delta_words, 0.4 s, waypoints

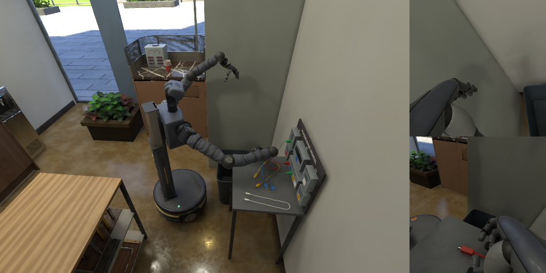R 312 1115 1102, -52 86 -2, -3 1 100, 15, tips 17 26 106, 17 68 107, 6 44 75, -10 40 66, -21 39 60. L 201 694 1607, 0 100 0, -90 0 -44, 96, tips 15 12 123, 21 -106 124, 4 -106 125, -13 -107 122, -28 -104 102. Base. Camera 1142, -2 63 78, 100 3 0

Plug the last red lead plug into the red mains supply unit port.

R left 12 down 31 near 1 tipright 1 close 7t500504501i500493501m500500500r500500500l500501500 L near 1 tipaway 0 B500500500
